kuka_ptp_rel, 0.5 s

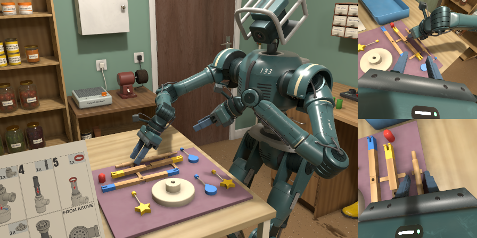R joints 66 26 -73 90 -147 82 69, 610 -115 37, 61 -9 -79, -15 -99 0, 38. L joints 49 43 -38 131 -116 69 13, 442 61 190, 49 -67 -56, -82 -57 -4, 47. Torso joints 390. Base. Camera 1115 916 639, -53 -77 -36, -82 57 -1

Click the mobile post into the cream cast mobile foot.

R: PTP_REL {A1 -0.22, A2 -0.22, A3 -0.14, A4 -0.80, A5 -0.20, A6 -0.65, A7 -0.17}
R: GRIP(0.0)
